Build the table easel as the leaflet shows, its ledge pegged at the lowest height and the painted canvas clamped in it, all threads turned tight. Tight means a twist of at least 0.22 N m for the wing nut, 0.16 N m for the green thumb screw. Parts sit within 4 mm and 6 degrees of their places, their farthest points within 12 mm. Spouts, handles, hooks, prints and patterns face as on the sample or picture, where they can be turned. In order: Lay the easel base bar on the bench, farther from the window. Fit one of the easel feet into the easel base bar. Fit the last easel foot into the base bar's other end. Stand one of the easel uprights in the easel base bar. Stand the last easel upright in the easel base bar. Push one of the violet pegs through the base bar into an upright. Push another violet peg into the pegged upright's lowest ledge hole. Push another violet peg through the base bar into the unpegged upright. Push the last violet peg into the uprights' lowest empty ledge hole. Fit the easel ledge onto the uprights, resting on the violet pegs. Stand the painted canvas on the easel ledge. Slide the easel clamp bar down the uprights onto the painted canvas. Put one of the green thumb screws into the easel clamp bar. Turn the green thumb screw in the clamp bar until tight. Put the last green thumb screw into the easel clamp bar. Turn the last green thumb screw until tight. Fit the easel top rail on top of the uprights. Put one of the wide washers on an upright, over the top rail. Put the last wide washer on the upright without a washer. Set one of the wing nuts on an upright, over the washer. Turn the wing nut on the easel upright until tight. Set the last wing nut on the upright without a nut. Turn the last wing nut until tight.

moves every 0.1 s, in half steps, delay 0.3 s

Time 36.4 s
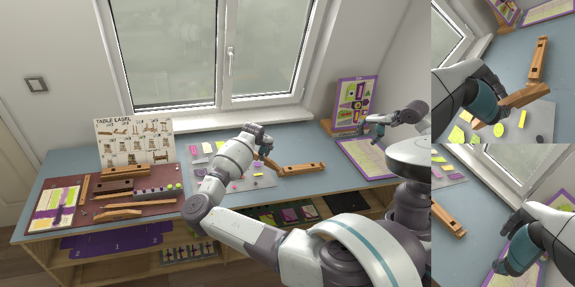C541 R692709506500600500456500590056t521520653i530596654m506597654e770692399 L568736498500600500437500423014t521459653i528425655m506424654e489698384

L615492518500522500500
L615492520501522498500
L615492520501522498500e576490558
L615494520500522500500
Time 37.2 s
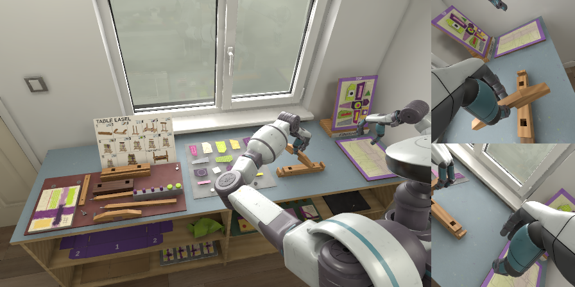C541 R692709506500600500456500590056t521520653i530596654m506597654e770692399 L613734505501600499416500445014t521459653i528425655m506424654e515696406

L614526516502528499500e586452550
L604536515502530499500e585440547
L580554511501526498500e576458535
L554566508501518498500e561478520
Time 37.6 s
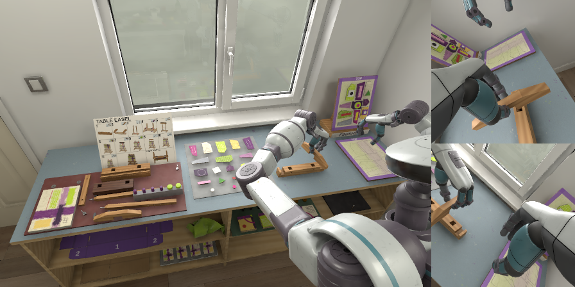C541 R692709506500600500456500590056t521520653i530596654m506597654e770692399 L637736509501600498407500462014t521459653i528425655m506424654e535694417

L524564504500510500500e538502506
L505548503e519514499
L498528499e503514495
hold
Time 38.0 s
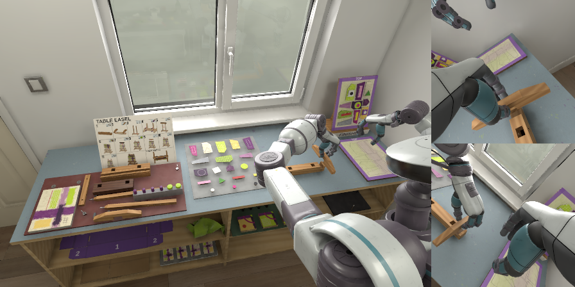C541 R692709506500600500456500590056t521520653i530596654m506597654e770693399 L652748511501600498402501478014t521459653i528425655m506424654e552685424

L500498500
hold
hold
hold
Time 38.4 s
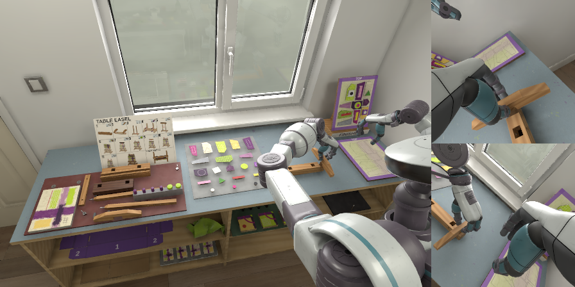C541 R691709506500600500456500590056t521520653i530596654m506597654e770693399 L652752512501600499402501479014t521459653i528425655m506424654e554687424

L497504503502500501500
L495510505
L495516503
L498518501500498500500i501524490m500510496
L500522500
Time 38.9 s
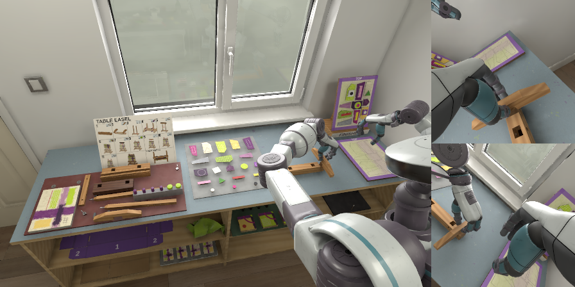C541 R692709506500600500456500590056t521520653i530596654m506597654e770693399 L652753512501600499402501479014t521459653i528425655m506424654e554687424

L500524500
L499532498
L496536499
L497540497
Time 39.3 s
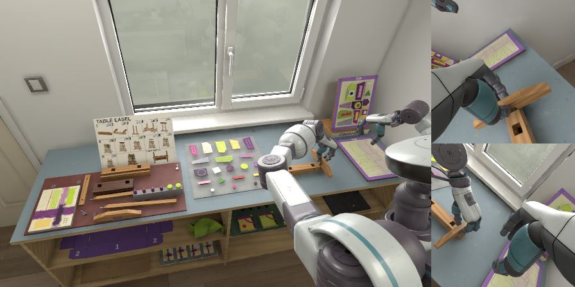C541 R692709506500600500456500590056t521520653i530596654m506597654e770693399 L652756513501600499402501478014t521459653i531426655m505424654e555689424

L497538497
hold
L498514499
hold
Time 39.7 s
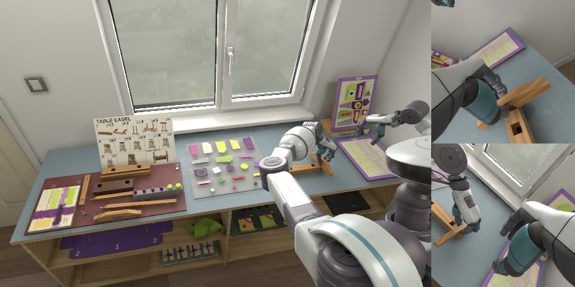C541 R692709506500600500456500590056t521520653i530596654m506597654e770693399 L652759513501600500403501478014t518459653i532426654m505423654e557692423

hold
L500506500503500505500
L502504499506500508500
L504504499508498510500
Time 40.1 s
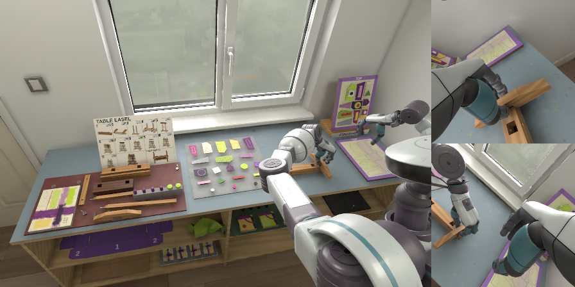C541 R692709506500600500456500590056t521520653i530596654m506597654e770693399 L652762512501600500402501478014t519459653i532426654m505424654e556692423

L504504499509498513500e496478507
L507502498511498513500t506466486i497521491
L505502497511498513500
L502504499508498508500
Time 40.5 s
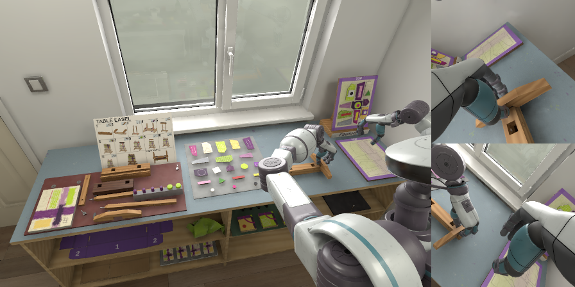C541 R692709506500600500456500590056t521520653i530596654m506597654e770693399 L652762512497600503403498477014t519460653i532427654m505424654e556691423

L500506500508498502500
L498508501506498493500
L496510501505500489500
L494510500505500489500i498519493
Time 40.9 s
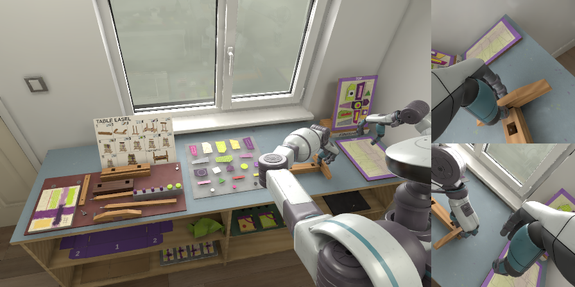C541 R692709506500600500456500590056t521520653i530596654m506597654e770693399 L653762512490599510403492475014t517460653i531428653m505424654e554687424

L496512501505500491500
hold
hold
hold
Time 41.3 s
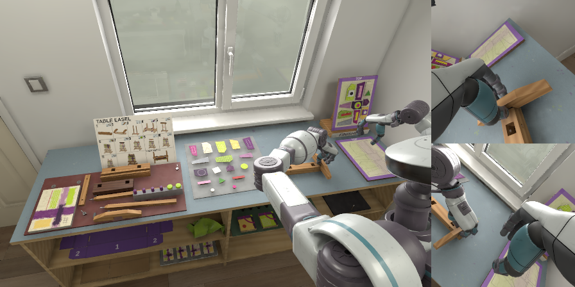C541 R691709506500600500456500590056t521520653i530596654m506597654e770693399 L652762512498599513403501474014t516460653i530428653m505424654e549692422

L501510502503498505500
L501510502506498508500
L503510503507496512500
L505508503508494515500
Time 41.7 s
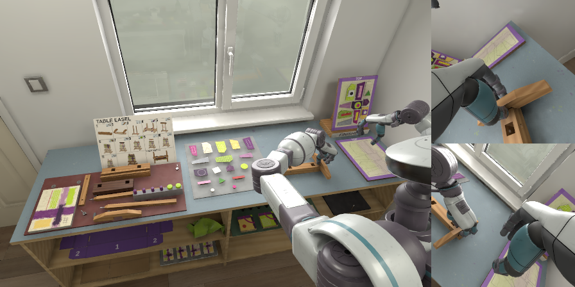C541 R692709506500600500456500590056t521520653i530596654m506597654e770693399 L652762512499599513403503474014t516460653i530428654m505424654e549692421

L505510503508494517500t510464486i499518493
L503510503508496515500e511490505
L501510504508496510500e507506498
L499512504508498502500e498520493
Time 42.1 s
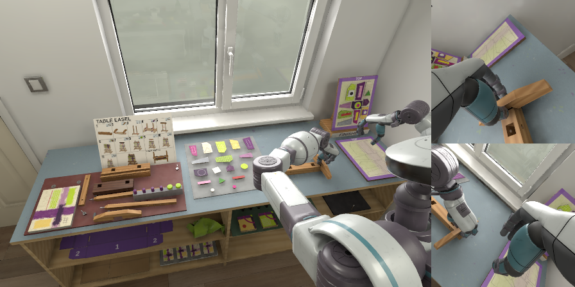C541 R692709506500600500456500590056t521520653i530596654m506597654e770693399 L653762512491598517404496471014t516461653i530429653m505425654e550688423

L495514503505498495500e489524489
L494516500504498493500e483524487
L494516500505500491500e482522489
L496518501502500492500
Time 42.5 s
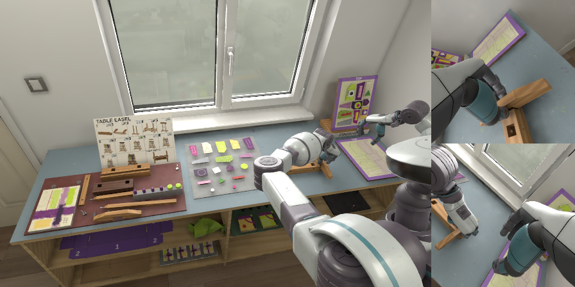C541 R692709506500600500456500590056t521520653i530596654m506597654e770693399 L653762512490597521405497469014t516461653i529429653m505425654e549691422

L498518501501500496500
hold
hold
L496516501501500496500
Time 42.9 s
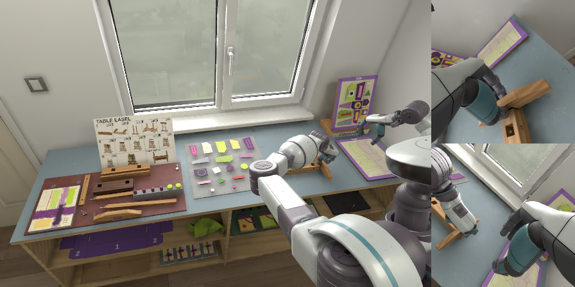C541 R691709506500600500456500590056t521520653i530596654m506597654e770693398 L653762512496597523405503469014t516461653i529429653m505425653e546693420

L494516500504500493500
L492514500505502489500
L491514502505502489500
hold
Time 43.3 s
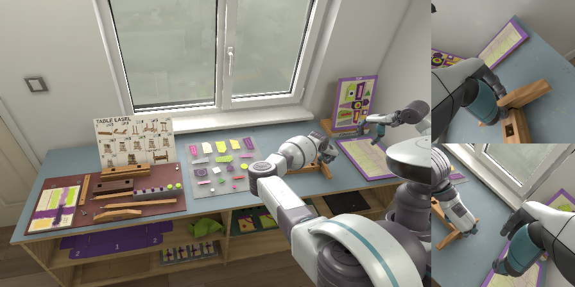C541 R692709506500600500456500590056t521520653i530596654m506597654e770693399 L653762512498597524405506469014t516461653i529429654m505425654e545694420

L497514503502500501500
L501516502500500508500
L501518502498500514500
L501520502496500514500
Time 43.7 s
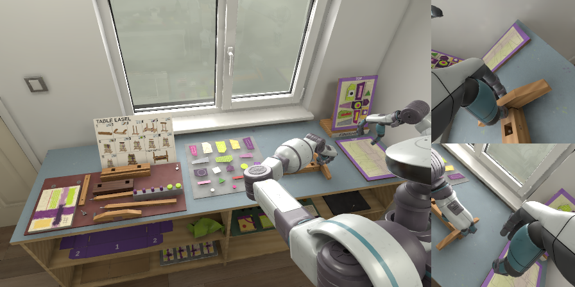C541 R692709506500600500456500590056t521520653i530596654m506597654e770693398 L652762512503596527405511471014t516459653i529427654m505423654e542697417

L499522504496500514500
Lt509466486i500521491m501511495
hold
hold
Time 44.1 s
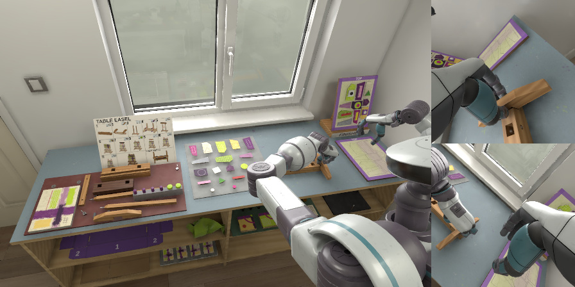C541 R692709506500600500456500590056t521520653i530596654m506597654e770693399 L653762512496596526404504471014t516460653i529428654m505424654e545694420

hold
L496516501
L498510501499500502500
L499506502
L499500502502500501500t506473491i500516494m501508497
Lt502491498i500505498m500503499
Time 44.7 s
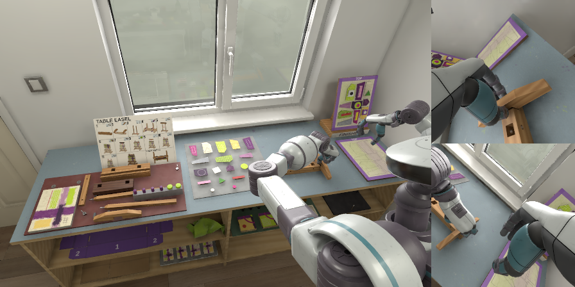C541 R692709506500600500456500590056t521520653i530596654m506597654e770693398 L653762512495597526404503471014t516461653i529428654m505425654e545694420

Lt500501500i499500500m500499500
Li500499500
Lt501500500i500499500
Lt501500500i500499500m500499500
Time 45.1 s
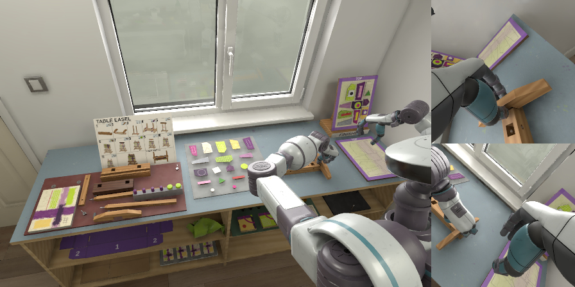C541 R692709506500600500456500590056t521520653i530596654m506597654e770693399 L653762513495596526404503471015t516461653i529427654m505424654e545694420

Lt500502500i500497500m500497500
Lt502504500i500494500m500494500
Lt504504500i501492500m500495500
Lt504501500i501495500m500498500
L500500500498500499500t503499500m501501500
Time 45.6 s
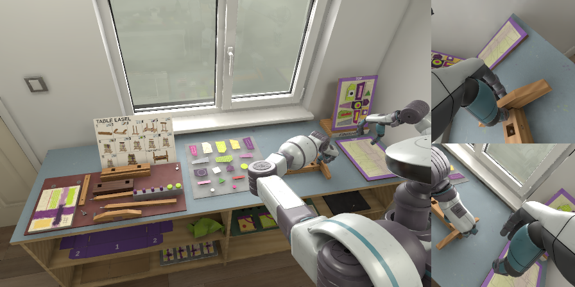C541 R692709506500600500456500590056t521520653i530596654m506597654e770693399 L653762513495596526404503471021t516464653i529425654m505421654e545694420

L500496500496502499500
L498492501492504500500t501499500
L497490503488506499500
L497488505486506498500
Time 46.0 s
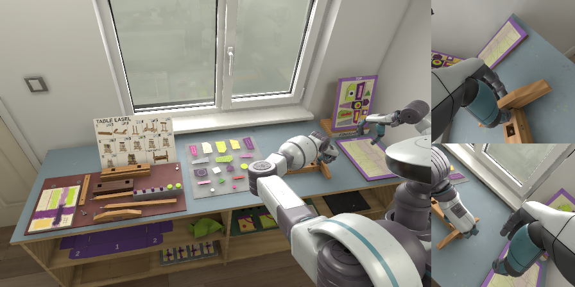C541 R692709506500600500456500590056t521520653i530596654m506597654e770693399 L653761513495596526404503471028t520466653i529419654m505418654e545694420

L497490505486506498500
L497488505488506499500
L499488504488506499500
L499486504486506498500
